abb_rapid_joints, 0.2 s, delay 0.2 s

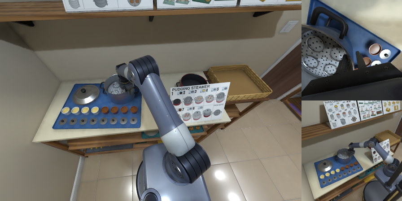R joints -26 64 54 0 62 76, 594 267 911, 0 0 -100, -76 -64 0, 28. Torso joints 577. Base. Head -6 54. Camera 14 147 1592, 58 -6 -81, -10 -99 0
MoveAbsJ [-26.4,63.7,54.4,0.2,61.8,76.3], vmax, fine, tool0;
g_MoveTo 27.6;
Set_torso [577.1];
Set_base [0.0,0.0,0.0];
Set_head [-5.8,54.4];

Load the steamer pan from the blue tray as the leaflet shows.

MoveAbsJ [-26.5,64.6,54.5,0.2,60.7,76.3], vmax, fine, tool0;
Set_base [0.0,0.2,0.0];
Set_head [-5.7,54.4];
